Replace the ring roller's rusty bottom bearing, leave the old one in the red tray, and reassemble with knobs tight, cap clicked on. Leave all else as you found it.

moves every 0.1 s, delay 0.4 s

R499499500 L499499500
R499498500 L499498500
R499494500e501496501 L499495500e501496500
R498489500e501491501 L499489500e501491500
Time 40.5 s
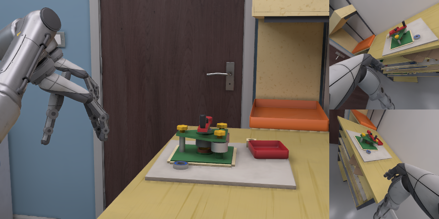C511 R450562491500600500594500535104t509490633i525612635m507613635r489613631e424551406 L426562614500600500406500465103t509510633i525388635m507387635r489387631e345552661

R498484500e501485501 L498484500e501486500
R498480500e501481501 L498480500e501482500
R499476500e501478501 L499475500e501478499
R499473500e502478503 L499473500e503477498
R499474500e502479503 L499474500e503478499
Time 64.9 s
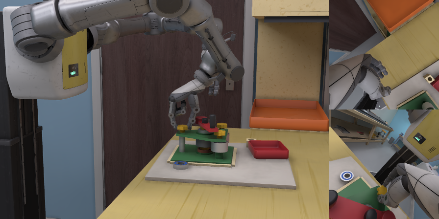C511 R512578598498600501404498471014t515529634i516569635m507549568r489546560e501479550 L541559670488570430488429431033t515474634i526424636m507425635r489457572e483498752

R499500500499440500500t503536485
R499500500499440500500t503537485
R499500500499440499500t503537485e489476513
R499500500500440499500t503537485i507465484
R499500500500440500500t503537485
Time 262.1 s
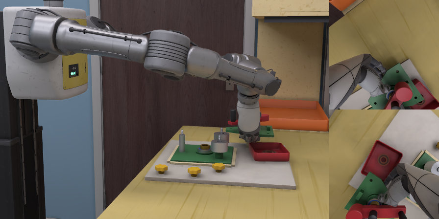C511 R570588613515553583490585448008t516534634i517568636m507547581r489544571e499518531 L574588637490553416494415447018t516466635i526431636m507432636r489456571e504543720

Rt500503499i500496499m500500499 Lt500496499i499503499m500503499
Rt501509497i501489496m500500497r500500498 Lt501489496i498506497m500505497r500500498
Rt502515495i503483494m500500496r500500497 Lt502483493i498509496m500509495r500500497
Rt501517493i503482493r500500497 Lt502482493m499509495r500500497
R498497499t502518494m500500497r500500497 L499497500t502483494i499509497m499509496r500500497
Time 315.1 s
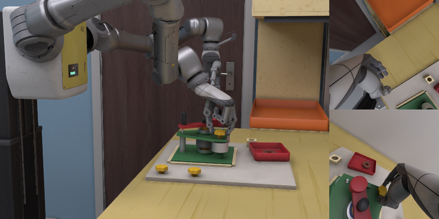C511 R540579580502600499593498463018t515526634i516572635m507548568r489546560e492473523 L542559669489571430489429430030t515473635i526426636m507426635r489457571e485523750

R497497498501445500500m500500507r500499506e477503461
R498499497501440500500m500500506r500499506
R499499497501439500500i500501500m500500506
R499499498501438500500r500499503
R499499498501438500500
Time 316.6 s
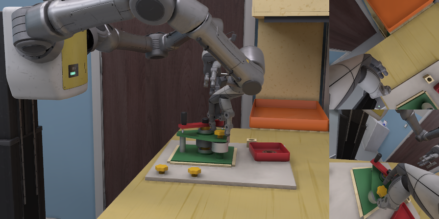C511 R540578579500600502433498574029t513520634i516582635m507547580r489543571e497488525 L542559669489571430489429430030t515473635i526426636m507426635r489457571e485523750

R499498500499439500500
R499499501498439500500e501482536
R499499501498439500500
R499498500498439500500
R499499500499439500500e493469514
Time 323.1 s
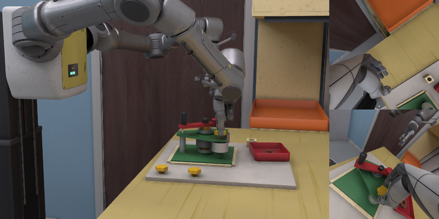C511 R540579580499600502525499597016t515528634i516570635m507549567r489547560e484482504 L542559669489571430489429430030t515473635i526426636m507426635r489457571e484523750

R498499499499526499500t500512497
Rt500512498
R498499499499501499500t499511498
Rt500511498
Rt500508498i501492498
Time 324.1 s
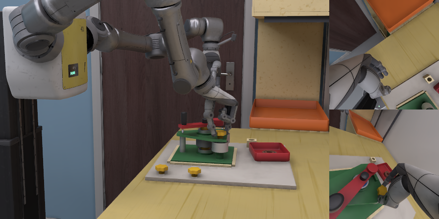C511 R540579580502600501588498547016t515528634i517571635m507549567r489547560e485465516 L542559669489571430489429430030t515473635i526426636m507426635r489457571e485523750

R498497499500493499500t499497500i500502500
R498496499500479500500t499494500i500507500m500499504r500499503
R498495499500463501500t499494500i500508500m500498507r500497506
R498496497501452500500m500499509r500497507
R499498496501446500500m499500507r500498507
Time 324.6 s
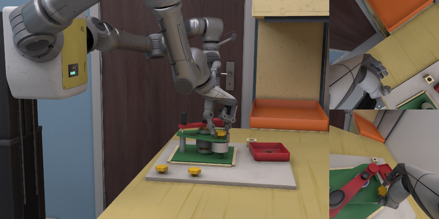C511 R540578581502600501585498553020t514525634i517573635m507549567r489547560e484466515 L542559669489571430489429430030t515473635i526426636m507426635r489457571e485523750

R499500496500443500500i499501500m499500505
R499499498500442501500i499501500m500500503r500500503
R499499500500442501500m500500502
R500499500500442501500r500500501
R500499500500442501500
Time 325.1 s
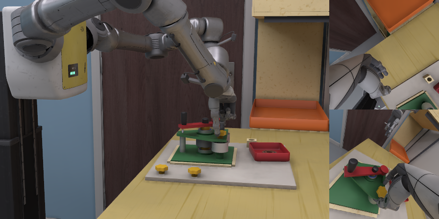C511 R539577580501600501517498598029t513519634i517581635m506547578r489543570e484482504 L542559669489571430489429430030t515473635i526426636m507426635r489457571e484523750

R499499500500443501500
R499499501499443500500e525511557
R499498501499442500500
R499498501499442500500
R499499501498442500500
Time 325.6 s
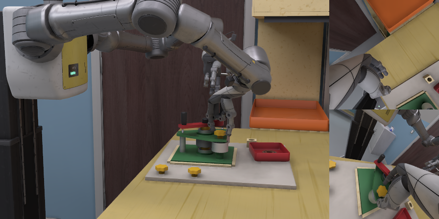C511 R540578579499600502425498566029t513519634i516582635m507547580r489543571e496494522 L542559669489571430489429430030t515473635i526426636m507426635r489457571e485523750

R499499500498442500500e507489545
R499498500498442500500
R499498500499443500500
R498498500499442500500
R498499500499442500500
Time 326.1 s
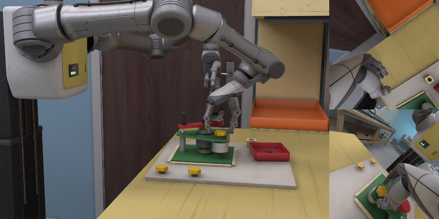C511 R540578580499600501405499469029t513519634i516582635m507547580r489543571e503492546 L542559669489571430489429430030t515473635i526426636m507426635r489457571e485523750

R499499500499442499500e493469510
R499499500499442499500
R498498500499443499500
R498498501500443500500
R498498500500444500500
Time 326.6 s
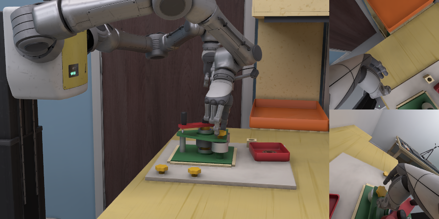C511 R540578580500600499478499402029t513519634i516582635m507547580r489543571e501478554 L542559669489571430489429430030t515473635i526426636m507426635r489457571e485523750

R497498500500449500500e489479482
R497499500500458499500
R498499500500475499500
hold
R499499499500499500500
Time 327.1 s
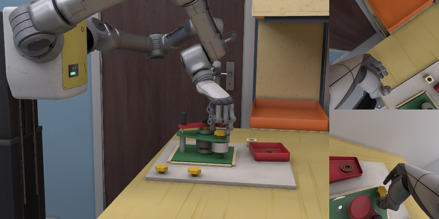C511 R540577580501600498571498429029t513519634i516582635m507547580r489543571e495464547 L542559669489571430489429430030t515473635i526426636m507426635r489457571e485523750

hold
hold
R499502498501497500500t500502500i500499500
R499504498501494500500t501505500i500496500
R499503498
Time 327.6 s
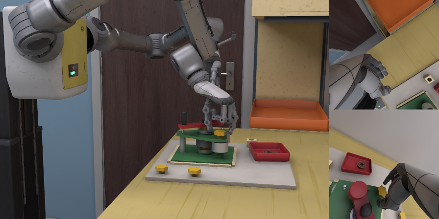C511 R540577580502600498585498447029t513519634i516582635m507547580r489543571e493461544 L542559669489571430489429430030t515473635i526426636m507426635r489457571e485523750

Rt501504500i500496500
Rt501504500i500496500
R499499499i500496500
Rt501503500i500496500
R499500499500503500500t501503500i500496500
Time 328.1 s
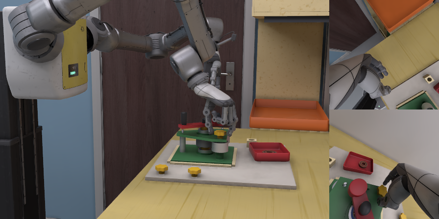C511 R540579580502600499588498452024t514523634i516579635m507547580r489543571e493462543 L542559669489571430489429430030t515473635i526426636m507426635r489457571e485523750

R499500499500519500500t501504500i500496500
R499499499500538500500t500499500i500496500
R499499499500551500500i500496500
R499500499500557500500t500506499i500496499e514527524
R498500499500560500500t502519495i502485495m500500498r500500498
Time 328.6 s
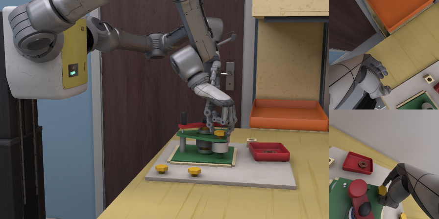C511 R540579580502600499582498443017t515528634i517573635m507547580r489543571e494463544 L542559669489571430489429430030t515473635i526426636m507426635r489457571e485523750

R498500499500560500500t503530491i504475491m500500496r500500497
R498500499500555501500t503532489i504472489r500500497
R498499498500549501500t503531489i504472489m500500497r500500497
R498499498500544500500t503531489m500500497r500500497
R497500499500540500500t503531489m500500497r500500497
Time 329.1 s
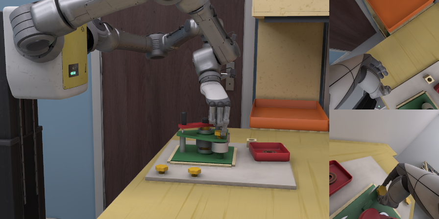C511 R540579580501600498507498400015t515528634i517571635m507547579r489543570e499472552 L542559669489571430489429430030t515473635i526426636m507426635r489457571e485523750

R497500499500538500500t503531489m500500497r500500497e503521495
R497499498500534500500t503531489m500500497r500501497
R498500498500522500500t503531489m500500497r500501497
Rt503531489m500500497
Rt503531489m500501497r500501498
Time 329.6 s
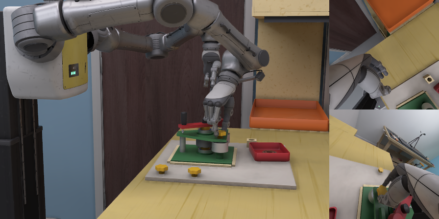C511 R540579580499600498427498432014t515529634i517570635m507547573r489543565e503488551 L542559669489571430489429430030t515473635i526426636m507426635r489457571e485523750

Rt503531489
R498499498500503500500t503531489r500502499
R498499498500514500500t503531489
R498499498500527500500t503531489
R498499498501533500500t503532489
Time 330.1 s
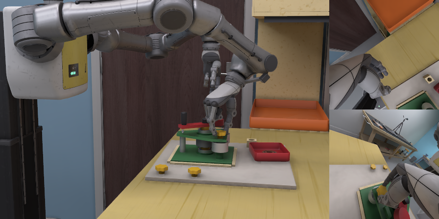C511 R540579580499600499415498447015t515528634i517570635m507548568r489545561e503490550 L542559669489571430489429430030t515473635i526426636m507426635r489457571e485523750

R498499498501532500500t503532488
R498499498500521500500t503532488
Rt503532488
R498499498500503500500t503532488
Rt503532488
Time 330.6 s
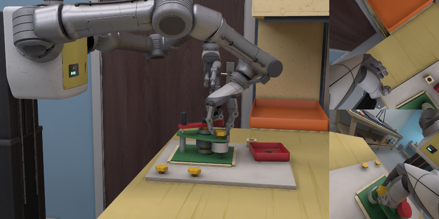C511 R540579580498600500401499485015t515528634i517570635m507548568r489547560e503494543 L542559669489571430489429430030t515473635i526426636m507426635r489457571e485523750

R498499498500504500500t503532488
R498500498500515500500t503532488
R498500498500527500500t503532488
R498500498501534500500t503532488e495505477
R498500498501533500500t503533489
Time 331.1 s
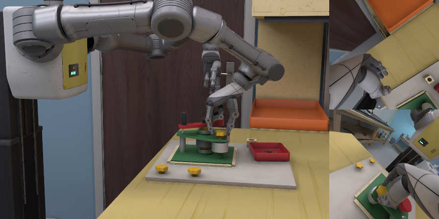C511 R539579580498600500400498493015t515528634i518570635m507548568r489547560e502495542 L542559669489571430489429430030t515473635i526426636m507426635r489457571e485523750

R498499498501523500500t503533489
Rt504533488
Rt504533488i503474489
Rt504533488
Rt503526492i501480493
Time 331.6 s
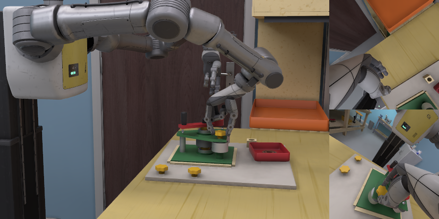C511 R539579580499600501407498538016t515527634i519569635m507548568r489547560e500495532 L542559669489571430489429430030t515473635i526426636m507426635r489457571e485523750

Rt501508499i497492498
R497500497500501500500t500499500i498500500
R498500497t500499500i499501500
R498499497499502500500i499501500
R499495498t500500499i499501500
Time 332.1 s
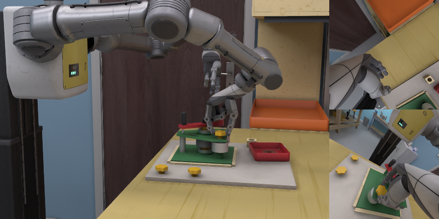C511 R540579580499600502408498540016t515527634i521570635m507548568r489547560e500495531 L542559669489571430489429430030t515473635i526426636m507426635r489457571e485523750

R498488499500501500500t500498500i499503500
R498477500t499494500i499508500m500499504r500499503
R497467500t499493500i498511500m500499507r500498506
R493462501500504500500t500496500i498507500m500498508r500497507
R487464503500510500500m500500507r500498507
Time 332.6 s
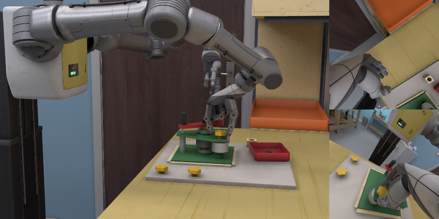C511 R539577580498600501409498541021t514524634i519573635m507548568r489547560e499494530 L542559669489571430489429430030t515473635i526426636m507426635r489457571e485523750

R477474506500519500500t500501500i499500500m500500505
R467485509501527501500r500500503e480479468
R460494511501533501500t500501500
R456497513501535500500m500500501
R460500512501532500500
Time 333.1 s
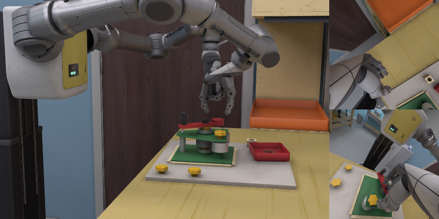C511 R534561581499600501416499554030t513518634i517582635m507547578r489543570e494482523 L542559669489570430489429430030t515473635i526426636m507426635r489457571e484523750

R468503510501526500500
R479512506501517501500
R489520503501509501500
R495520501501504500500
R498515499501500500500
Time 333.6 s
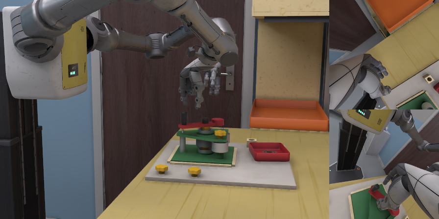C511 R515560587500600501456499590029t513519634i517582635m507547580r489543571e482472506 L542559669489571430489429430030t515473635i526426636m507426635r489457571e484523750

R500507493501490500500
R504502488500480500500
R510499483500470499500
R514500481500462500500
R520500481500455500500e526510536
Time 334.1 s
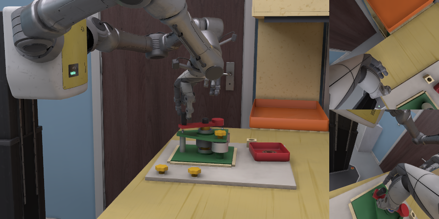C511 R513568587499600502459498591029t513519634i517582635m507547580r489543571e482477504 L542559669489571430489429430030t515473635i526426636m507426635r489457571e485523750

R524499483499452500500
R528498487498450499500
R529499492498450499500
R528499497499453500500
R525499501499457500500i499498500
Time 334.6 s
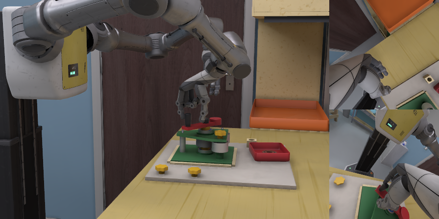C511 R522568578498600502410497544030t513519634i516583636m507547580r489543571e492482517 L542559669489571430489429430030t515473635i526426636m507426635r489457571e485523750

R521498504498464499500
R515498505498473499500
R508499503499484499500
hold
hold
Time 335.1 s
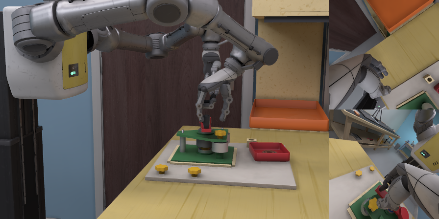C511 R536568577497600501405498468030t513519634i516583636m507547580r489543571e501485540 L542559669489571430489429430030t515473635i526426636m507426635r489457571e485523750

Ri500498499
Ri501498499
R499499500
hold
hold
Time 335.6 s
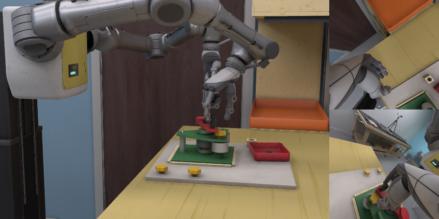C511 R538568578498600500411498455030t513519634i516583636m507547580r489543571e501485544 L542559669489571430489429430030t515473635i526426636m507426635r489457571e485523750

Ri500498500
R498497499t500496500i500503501
R498493499i500505501
R498487499e499492504
R498481498
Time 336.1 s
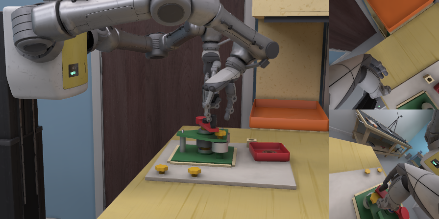C511 R538568579498600499411498455029t513519634i517582635m507547580r489543571e501485544 L542559669489571430489429430030t515473635i526426636m507426635r489457571e485523750

R495481494
R490490486500501500500
R486500477500502500500
R481507469500503500500
R476513462500504500500
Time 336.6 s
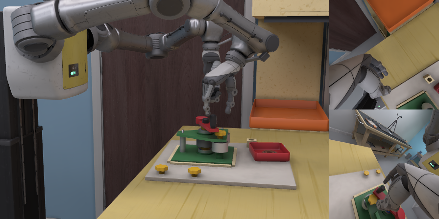C511 R537561578498600499411498455035t513515634i517587636m507547580r489543571e500480543 L542559669489570430489429430030t515473635i526426636m507426635r489457571e485523750

R472517457500505500500
R472522457500505501500
R476528463500504501500
R481533471e495515481
R486537480500502500500e499518489
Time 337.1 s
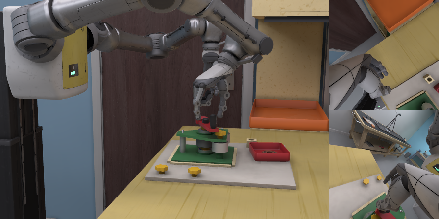C511 R528566561499600499408499460035t513515634i517587636m507547580r489543571e494478526 L542559669489570430489429430030t515473635i526426636m507426635r489457571e485523750

R491536487
R494534492500501500500
R497528496
R498519498
R499510499
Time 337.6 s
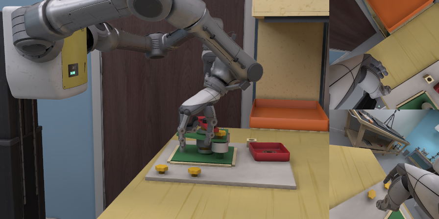C511 R519583548498600500407498465035t513515634i517587636m507547580r489543571e492485515 L542559669489571430489429430030t515473635i526426636m507426635r489457571e484523750

hold
R498500500
hold
hold
R499504498t501504500i500497500
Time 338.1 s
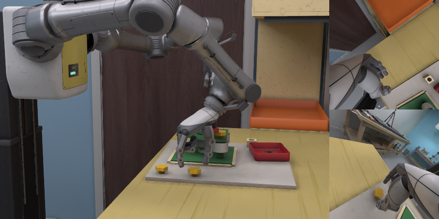C511 R519593546498600500406498465035t513515634i517587636m507547580r489543571e493491515 L542559669489571430489429430030t515473635i526426636m507426635r489457571e484523750

R499509498t501506500i500495500
R499511498i500495500
R500510498i500494499
R499506498500499500500t501502500i500494499
R499502499t501503500i500495500
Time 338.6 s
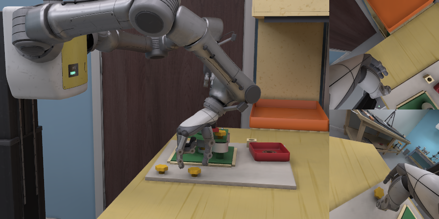C511 R519594546498600500406498465031t513519634i517584636m507547580r489543571e493493516 L542559669489571430489429430030t515473635i526426636m507426635r489457571e484523750

Ri500496500
Rt501504500i500496500
Rt501504500i500495500
Rt501504500
Rt501504500i500496500
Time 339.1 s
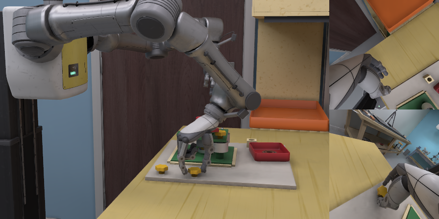C511 R519597546498600499407498464023t514523634i517577635m507547580r489543571e494495516 L542559669489571430489429430030t515473635i526426636m507426635r489457571e484523750

Rt500501500i500495500
Rt500505499i500494499m500500499
Rt501511497i501489496m500500497r500500497
Rt501518496i502485495m500500496
R498498499t501517495r500500497
R498494499t501517496i502485496m500500497r500500497
R499487499t501517496m500500497r500500497
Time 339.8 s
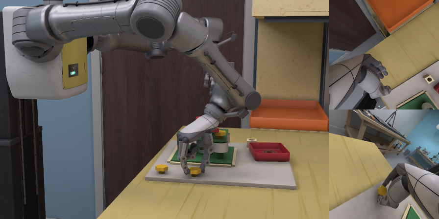C511 R519597546498600499407498464016t515527634i517571636m507547580r489543571e494495516 L542559669489571430489429430030t515473635i526426636m507426635r489457571e484523750

R499474500t501516496i502484495m500500497r500500497
R499462500500499500500t501516496m500500497r500501497
R500452503500495500500t501516496m500500497r500501497e495470502
R502448507500490500500t501516496m500500497r500501497e496466508
R505448514500479500500t501516496m500500497e499464518
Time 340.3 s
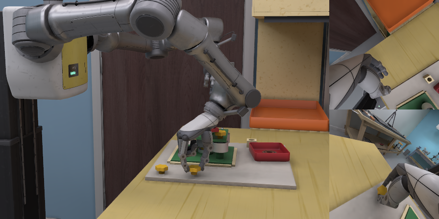C511 R519595546498600499407498464014t515529634i516571635m507547575r489543566e493493516 L542559669489571430489429430030t515473635i526426636m507426635r489457571e484523750

R509452522500468500500t501516495m500501498r500501498
R513464532499455500500t501516495m500501498
R516477538499447500500t501516496i503484495m500501499r499502499
R517488541499441500500t500516496m500501499
R517494541499440500500t500516496e504482535
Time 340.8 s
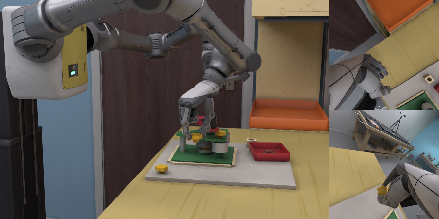C511 R521569550499600500417499444014t515529634i516570635m507547569r489545561e490473520 L542559669489571430489429430030t515473635i526426636m507426635r489457571e484523750

R517497541500439499500t500517496e501484529
R517498542500440499500t500517496e499486519
R517498541500440499500t500517496e498490510
R517498541501439500500t500517496e496492501
R517498541501440500500t500517495
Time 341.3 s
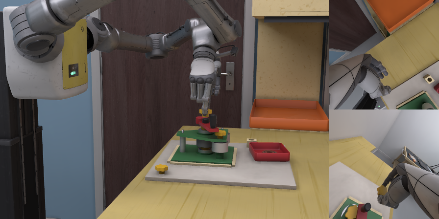C511 R530560570500600498502498400015t515528634i517570635m507549568r488547560e492462538 L542559669489571430489429430030t515473635i526426636m507426635r489457571e485523750

R517497540501442499500t500517495
R515498536502447499500t500517495
R512499530502455499500t500516496
R509501521502466499500t500516496e501510488
R506505514502477499500t500516496
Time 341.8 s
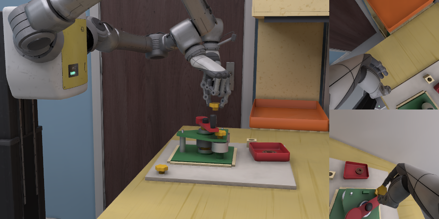C511 R539559593501600498589498454015t515528634i517570635m507549568r488547560e490458538 L542559669489571430489429430030t515473635i526426636m507426635r489457571e485523750

R503517508502488500500t500517496
R501528503501495500500t500517496
R499532500501499500500t500517495
R499528499t500517495
R498521498t500517495
